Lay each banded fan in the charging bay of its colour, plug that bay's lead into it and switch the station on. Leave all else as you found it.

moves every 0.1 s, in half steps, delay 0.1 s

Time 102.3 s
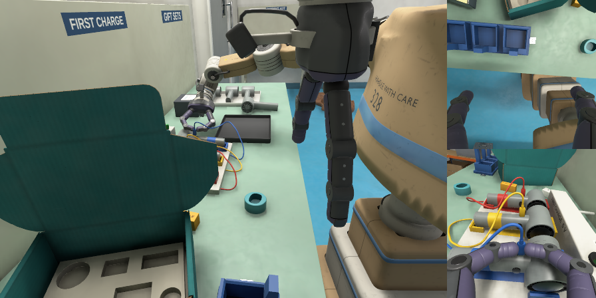C528 R471586444482542411402489515006t500489631i500511631e535536470 L520537309500600500505500600126t500575646i500426647e557465267

R506510499
hold
hold
hold
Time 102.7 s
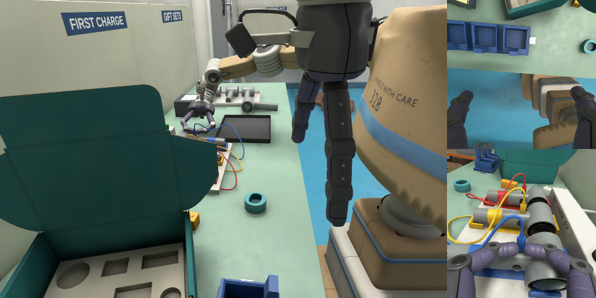C528 R471587444482542411402489515006t500489631i500511631e535537470 L520537309500600500505500600126t500575646i500426647e557465267

hold
R504492497
R506484497499502496500
R506480497t500520484i500471476
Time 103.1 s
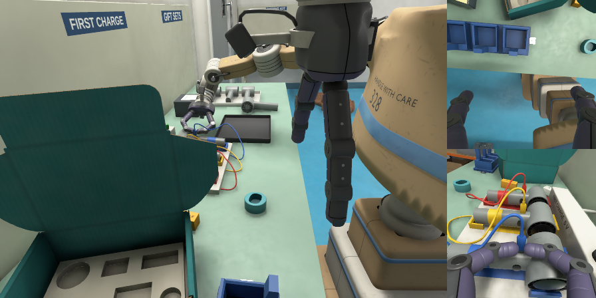C528 R471587444482542411402489515006t500488631i500511631e535536470 L520537309500600500505500600126t500575646i500426647e557465267

R506482497t500517488i500475482
R506482497t500513491i500480487
R506484497500498500500t500511493i500483490
hold
